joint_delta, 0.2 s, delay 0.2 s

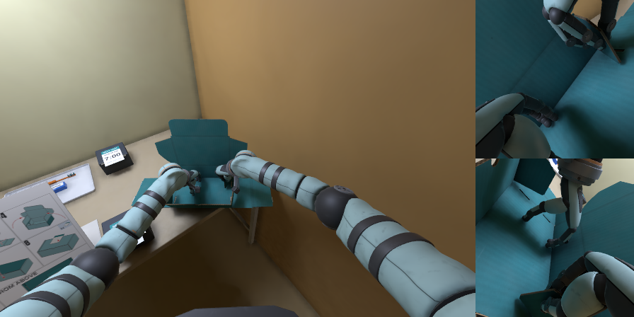R joints 65 13 -63 51 68 -44 -4, 603 31 848, 23 -10 -97, 50 87 3, 0, tips 10 31 104, 17 40 105, 3 41 105. L joints 38 18 -23 69 39 -66 32, 597 158 815, 1 -1 -100, -98 21 -2, 61, tips 13 -3 105, 18 -76 105, 3 -77 105. Torso joints 305. Base. Head -2 40. Camera 112 -3 1439, 72 -3 -69, -3 -100 0

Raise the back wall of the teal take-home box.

R499498499495504500495501t507532482i498479487m501489493 L490507507545506462519492t499493499i500505500m500506500 B500500500
